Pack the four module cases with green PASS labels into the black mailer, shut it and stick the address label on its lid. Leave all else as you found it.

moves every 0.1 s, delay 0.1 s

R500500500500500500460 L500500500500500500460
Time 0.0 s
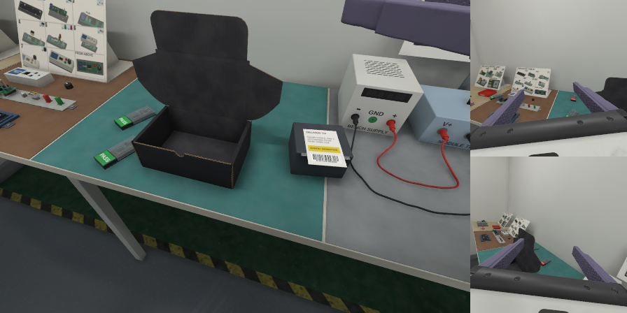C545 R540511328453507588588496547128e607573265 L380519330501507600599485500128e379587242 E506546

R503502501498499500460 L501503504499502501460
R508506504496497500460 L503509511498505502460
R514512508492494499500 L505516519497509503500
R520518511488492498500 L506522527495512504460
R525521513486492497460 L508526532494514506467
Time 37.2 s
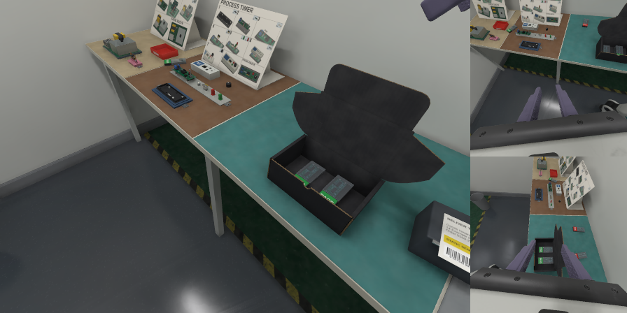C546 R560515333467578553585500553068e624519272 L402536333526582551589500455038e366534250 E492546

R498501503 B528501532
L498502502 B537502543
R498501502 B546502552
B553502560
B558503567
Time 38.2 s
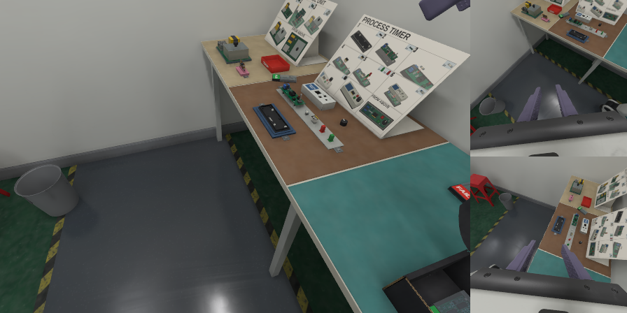C546 R560515334467579552585500553068e626519265 L402536333526582551590500455038e367534249 E492546

B556503565
B550503558
B543502549
B534501539
L501499500 B524501529
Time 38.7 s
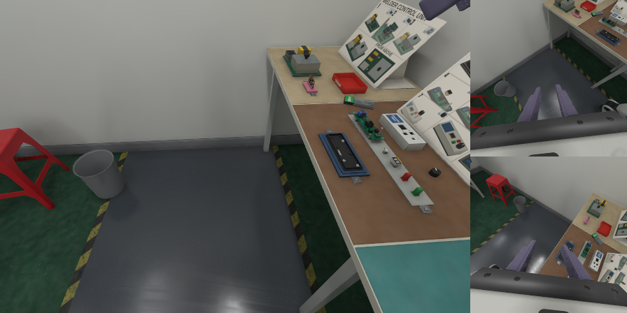C546 R560515334467579552585500553068e625519268 L402536333526582551589500455038e366534249 E492546

R502499498 B514501517
R502499497 L501499499 B506500505
B507500497
B515500493
R499501503500501500500 B526499490
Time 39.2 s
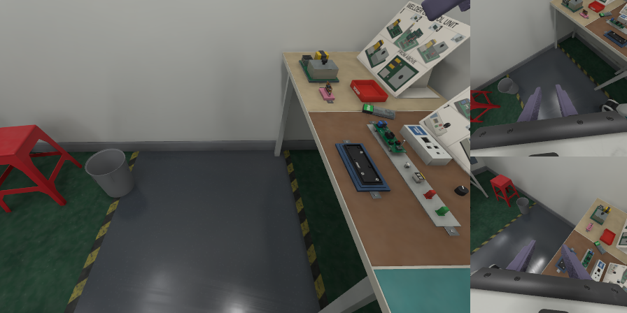C545 R560515333467578553585500553068e624519273 L402536333526582552589500455038e365534249 E492546

B537499487
R500501502 B545499484
B552499482
B557499479
L501501502 B562499477
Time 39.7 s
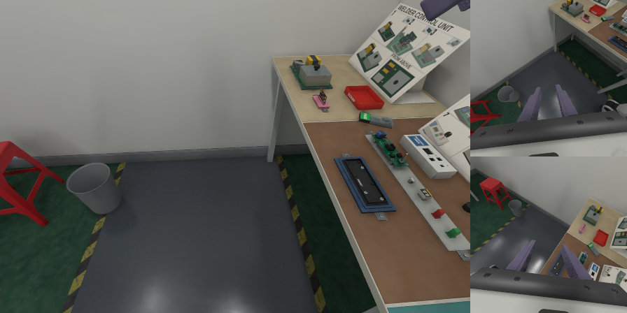C546 R560515333468578553585500552068e624519270 L402536333526582551590500455038e366534245 E492546

R501501500 B564499476
B566499476
R500500500 B565499476
B563498477
B560498478
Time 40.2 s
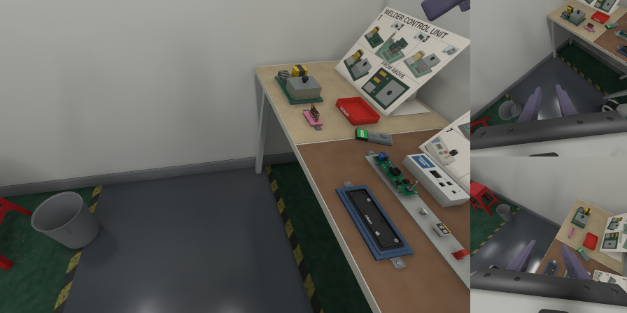C546 R560515333468579553585500552068e624519270 L402536334526582551589500455038e366534245 E492546

B556499479
L500499499 B550499481
L499499498 B542499484
B533500488
B524500491
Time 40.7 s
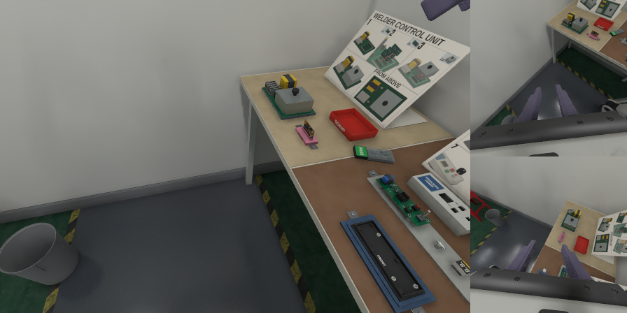C546 R560515333468579553585500552068e624519271 L402536333526582551589500455038e366534247 E492546

B515500494
hold
hold
hold
hold
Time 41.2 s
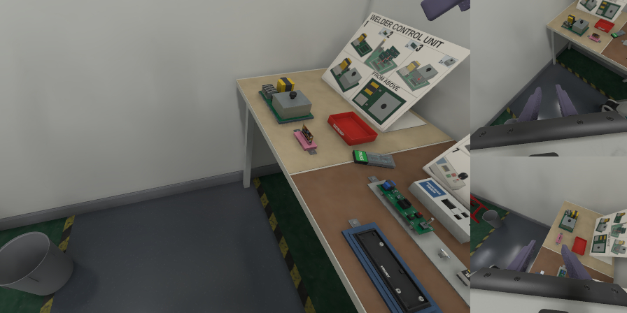C546 R560515333468578553585500552068e624519273 L402536333526582551589500455038e366534250 E492546

hold
hold
hold
R502505503500504500500
R505512507499509500500
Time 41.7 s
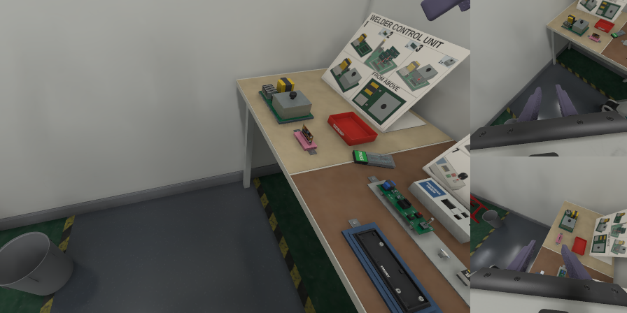C546 R561515334468578553586500551068e624519272 L402536333526582551590500455038e366534250 E492546

R507518510499513501500
R509522513499517501500
R510525514499518501500
R510525515499518501500
R511525515499519501500
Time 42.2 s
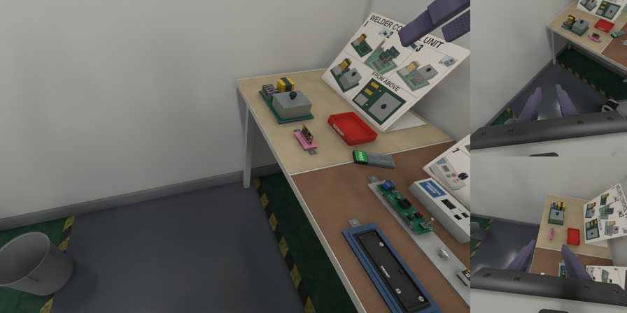C546 R565527340483579559597502525068e625522271 L402536333526582551590500455038e366534249 E492546

R510525514499519501500
R510525514499519500500
R510525514499519500500
R509525514499518501500
R510526514499518501500
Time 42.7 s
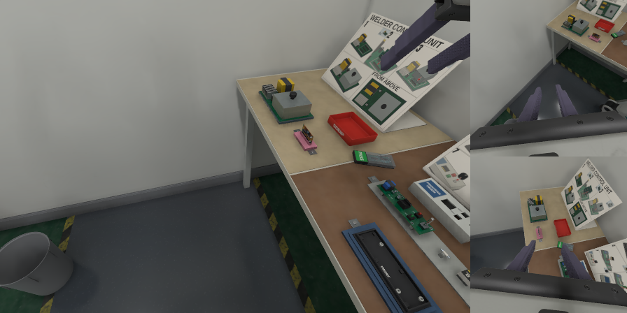C546 R571541348504580559599504488068e624524274 L402536333526582551590500455038e366534249 E492546

R510525514499519501500
R510525513499519501500
R509525513499518500500e491500513
R509525513499518500500
R509525513499519501500
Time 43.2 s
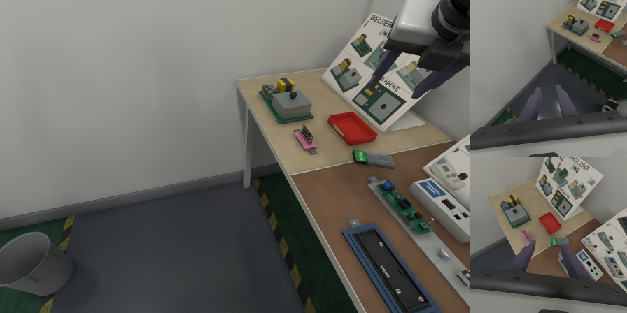C546 R576555356523582552588505453068e620526281 L402536333526582551590500455038e366534249 E492546

R509526512499519501500
R509525512499518501500
R509525512499518501500
R509525512499519500500
R509525512499519500500
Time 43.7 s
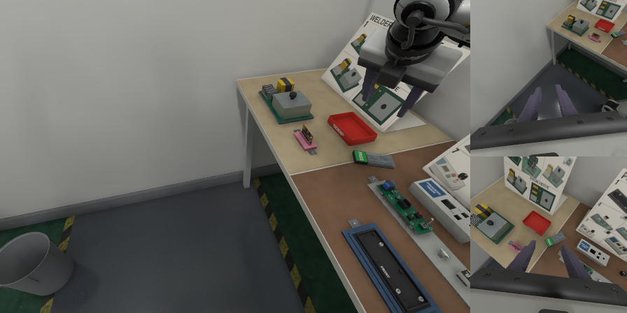C546 R582570363538584538565505425068e613529290 L402536333526582551590500455038e365534249 E492546

R509525511499518501500
R509525510499518501500
R508525510499518501500
R508524510500518501500
R508525509500518500500
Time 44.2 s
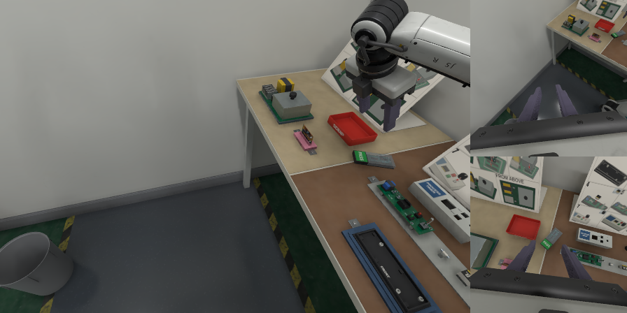C546 R586584369548585520534503406068e604534298 L402536333526582551590500455038e366534249 E492546

R509525508499518500500
R509524508499519501500
R508524506499519501500
R508523504499518501500
R509522502500516501500
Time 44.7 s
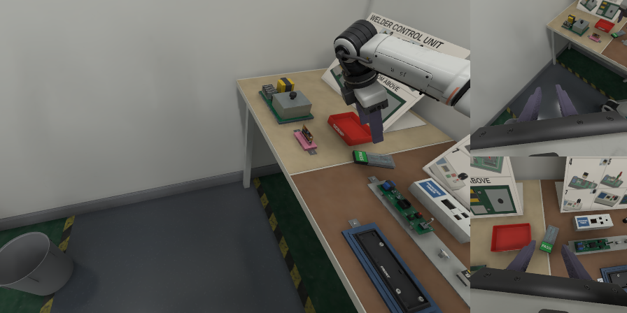C546 R591598373550586499497501400068e592539305 L402536333525582551590500455038e365534249 E492546

R507517501500513500500
R505511501500509500500
R502506500500505500500
hold
hold
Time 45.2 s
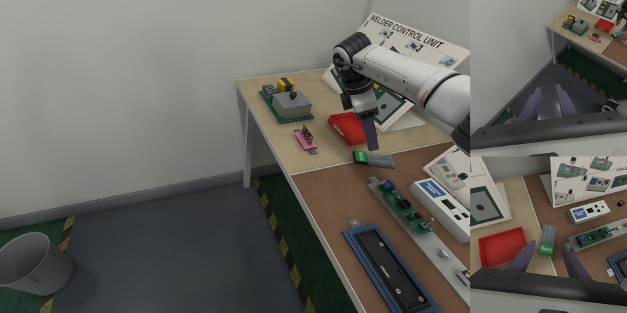C546 R594605373549587489478500402068e584542309 L402536333526582551590500455038e366534249 E492546

R501499500
hold
hold
R506509499
R512519498
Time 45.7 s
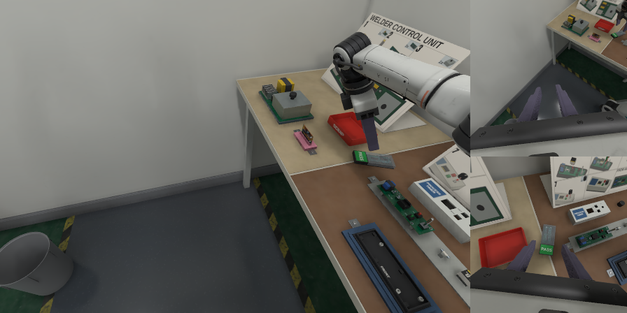C546 R595605373549587489479500402068e584542309 L402536333526582551590500455038e366534249 E492546

R516525498
R517526498
R515523498
R511520497
R509517498
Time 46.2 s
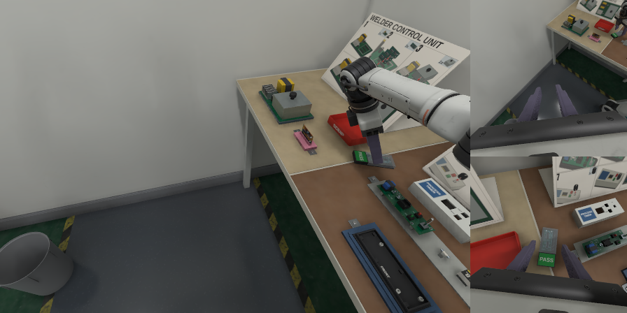C546 R603618372549587489479500402068e586548307 L402536333526582551590500455038e365534249 E492546

R508514499
R504507500
hold
R500500500
R500500500501499500466
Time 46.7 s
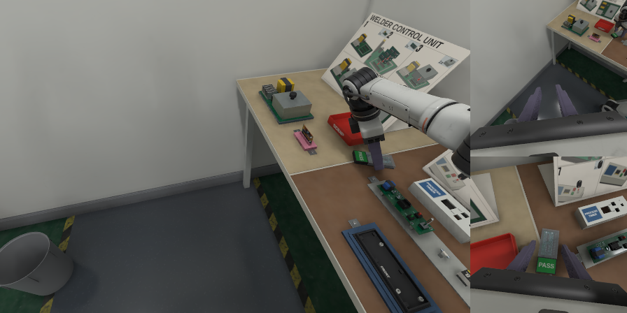C546 R605622371549587489479500402068e587550306 L402536333526582551590500455038e366534249 E492546

hold
R500500500500500500500
hold
R500500500
hold
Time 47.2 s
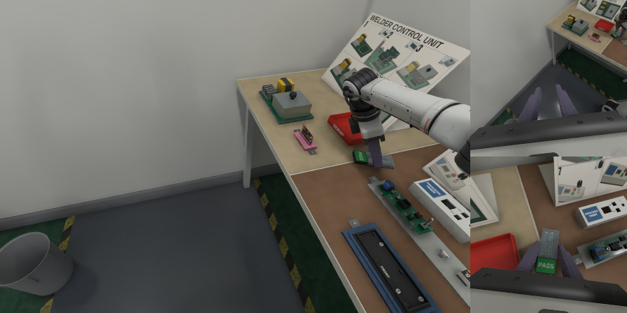C546 R605623371549587490479500402047e588550306 L402536333526582551590500455038e365534249 E492546

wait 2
R498489500
R495476501
R492464501
R490458502500499500500
R487460501499494500500
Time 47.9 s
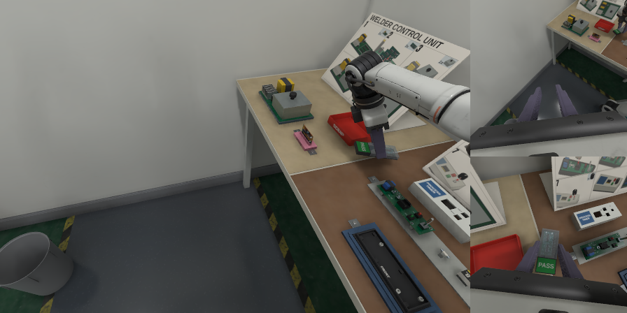C546 R603611372549587491480501402047e590546306 L402536333526582551590500455038e365534249 E492546

R483467499499488500500
R478475497500484500500
R473482494500483500500
R469487493499482500500
R467491492499482500500
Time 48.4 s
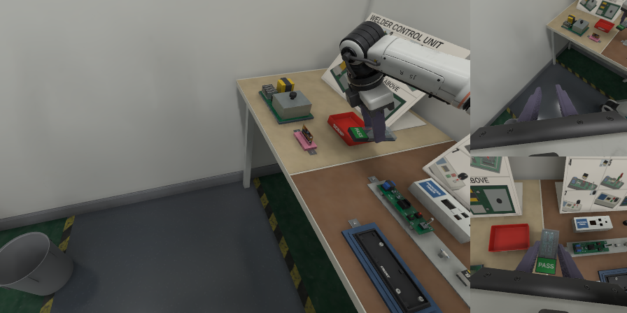C546 R591595370550587504507501400047e596539303 L402536333526582551589500455038e365534249 E492546

R465494491499482500500e504494498
R464495491499482500500e503495498
R463496490499482501500
R463497490500482501500
R463498490500482500500
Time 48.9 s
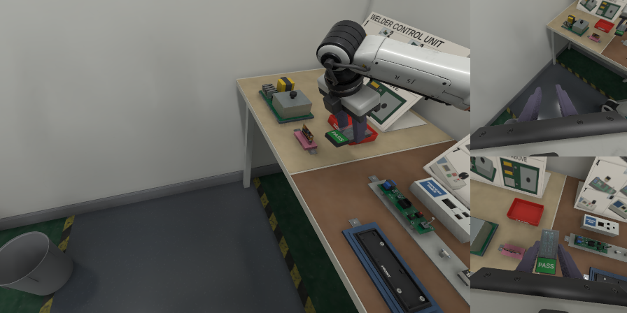C546 R571592365545587521542500409047e598537302 L402535333526582551589500455038e366534250 E492546

R462499490499482500500
R461499489499482500500
R461499489500481500500
R462499489500481500500
R462499489499482501500
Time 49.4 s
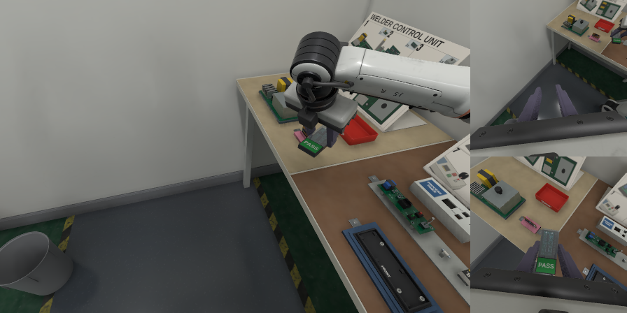C546 R549591359536586536571500430047e594537304 L402536333526582551589500455038e366534250 E492546

R461500488499482501500
R461500488500482500500
R461499488500482500500
R461499488500481500500e486495506
R461498489500481501500
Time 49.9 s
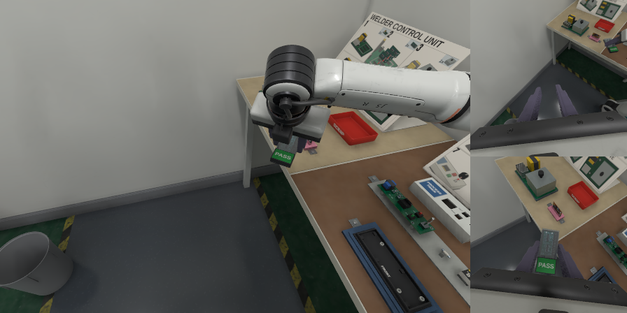C546 R527590353521586546591500459047e588537307 L402536333526582551590500455038e366534250 E492546

R460498488500482501500
R461498488500482500500
R461497488500481500500
R462496488499482500500
R464496488499483501500
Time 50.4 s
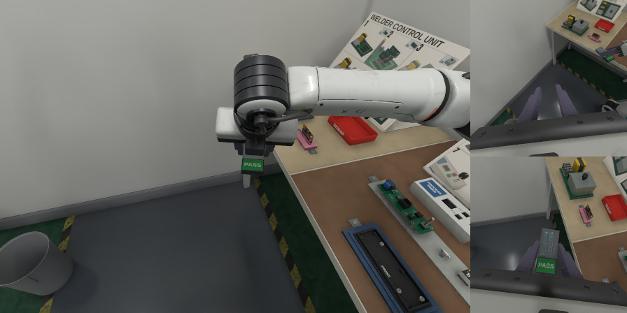C546 R505589346503586550600500494047e579536311 L402536333526582551590500455038e366534250 E492546

R471497491500486501500
R480498494500490500500
R490499497500495500500
hold
hold
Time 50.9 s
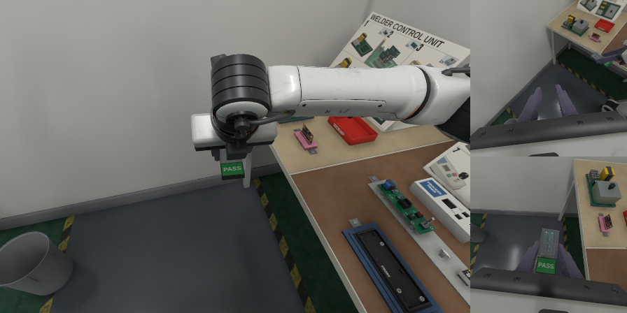C546 R494588342494587549599500513047e573535312 L402536333526582551590500455038e366534250 E492546

hold
B499500500
B493500500
B481500500
B468500500
B457500500
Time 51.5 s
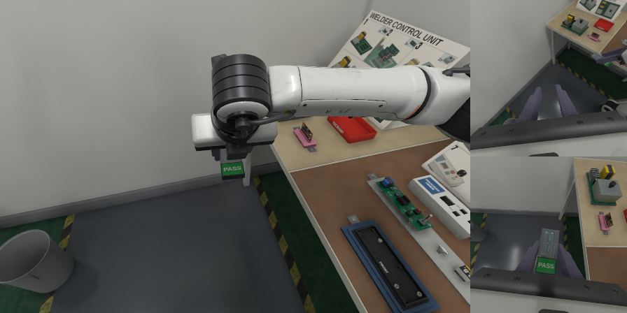C546 R494588342494587549599500513047e573535311 L402536333526582551589500455038e366534249 E492546

B448500500
B442500500
B439500499
B440500499
B444500500
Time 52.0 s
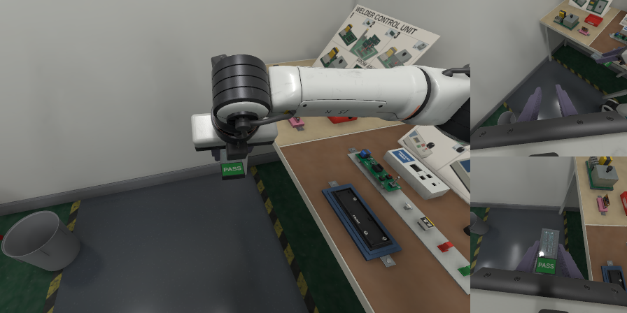C546 R494588342494587549599500513047e573536312 L402535333526582551589500455038e366534250 E492546

B450500500
B459500500
B470500500
B482500500
B492500498
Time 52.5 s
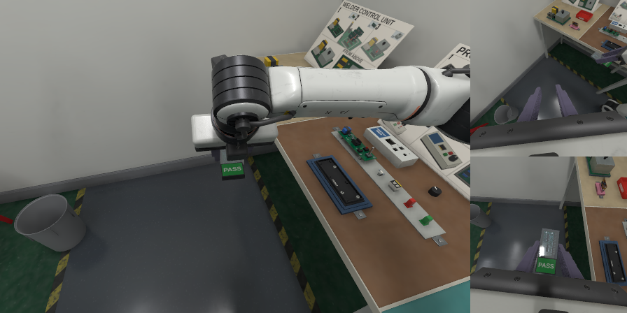C546 R494588343494587550599500513047e573536313 L402535333526582552590500455038e366534250 E492546

B493500490
B484500476
R501499499 L502499499 B472501461
B462502448
R501499498 B455502439
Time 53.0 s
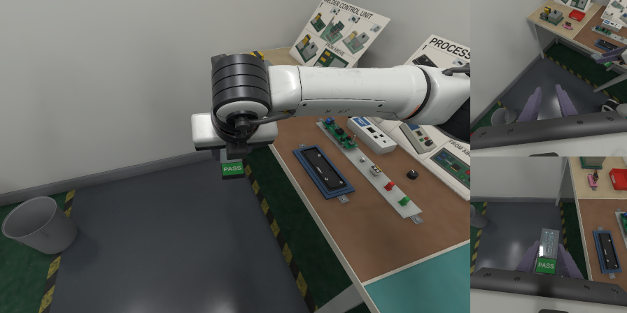C546 R494588342494587549599500513047e573535312 L402536333526582551589500455038e366534249 E492546

R501500499 L500500500 B451503434
B450503431
B451503431
B454503436
B460503444
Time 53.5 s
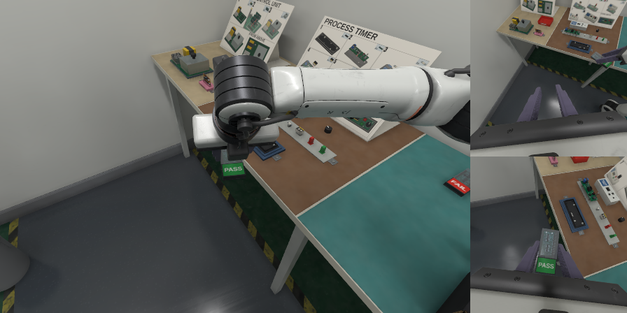C546 R494588342493587549599500513047e573536312 L403535334526582551589500455038e366534250 E492546

B468502455
B477501467
R499501502 L499501501 B487500482
B497500493
R498500501 L498501500 B501500493
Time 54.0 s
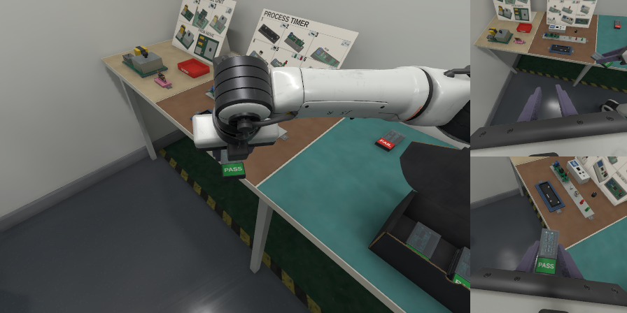C546 R494588343493587550599500513047e573536313 L402535334525582551590500455038e365534250 E492546

B501500483
B499500472
R502500499 L502499500 B498500463
L501500501 B498500455
B499500447
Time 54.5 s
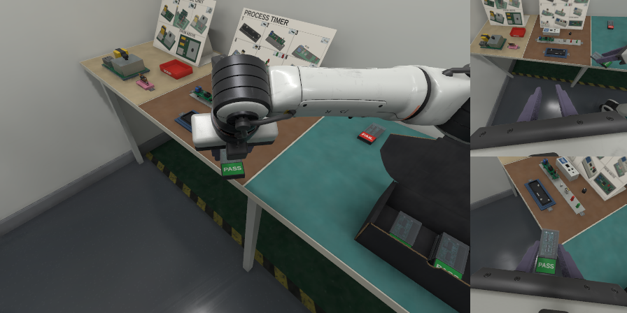C546 R494588342494587549599500513047e573536312 L402536333526582551589500455038e366534250 E492546

L501500501 B499500440
B498500434
B498500430
R501499500 B498500426
B498500423
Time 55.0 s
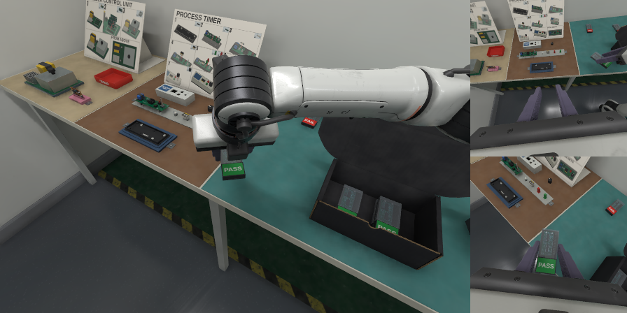C546 R494588342494587549599500513047e573536312 L403536334526582551589500455038e366534250 E492546

B498500422
B498500422
B499500423
B499500425
B498500429
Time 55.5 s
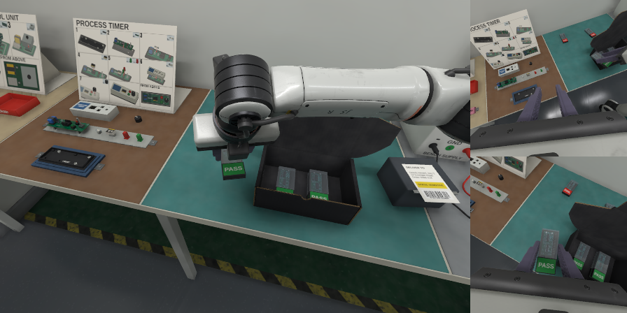C546 R494588342493587549599500513047e574536312 L403536334526582551589500455038e366534250 E492546

B498500434
B499500440
B499500446
B499500454
R499500499 B499500462
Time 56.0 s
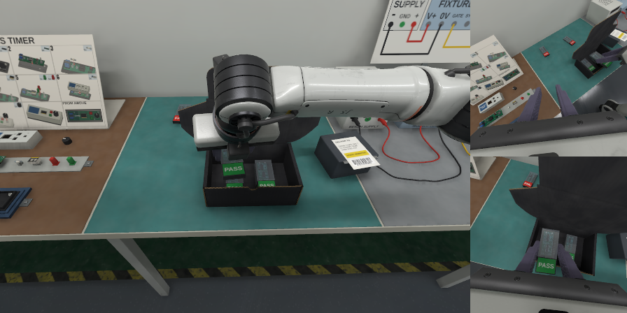C546 R494588342493587549599500513047e574536312 L403536334526582551589500455038e366534250 E492546

L499499499 B499500471
B499500481
R499500500 B500500491
L499500499
hold
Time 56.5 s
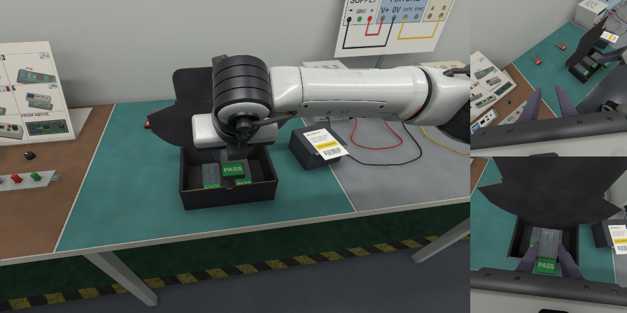C546 R494588342494587549599500513047e573536312 L402535333525582551590500455038e366534250 E492546

hold
L500500500
hold
hold
R493502502
R484504505500499499500
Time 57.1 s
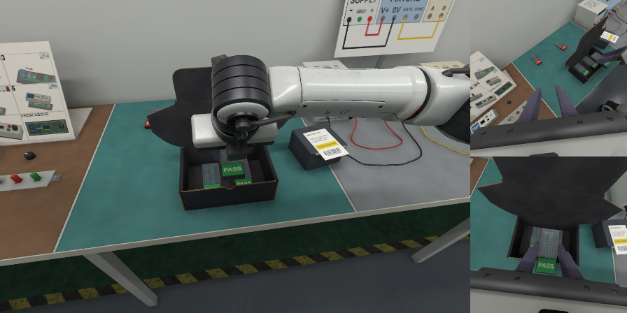C546 R494588342494587549599500513047e573536312 L402536333526582551589500455038e366534250 E492546

R476507511
R472509516
R478509514
R486507510501500502500
R494504506
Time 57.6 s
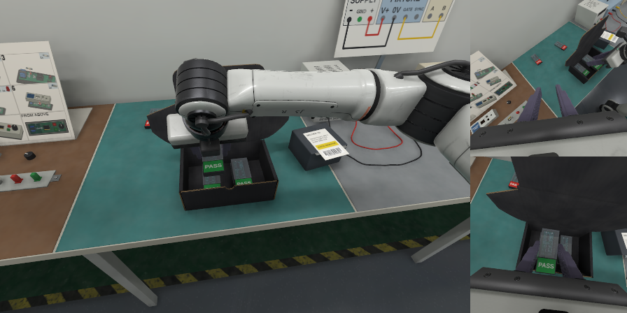C546 R482592348495587549599498513047e561537314 L402536333526582551590500455038e366534250 E492546

hold
hold
hold
R500512500
R500525501
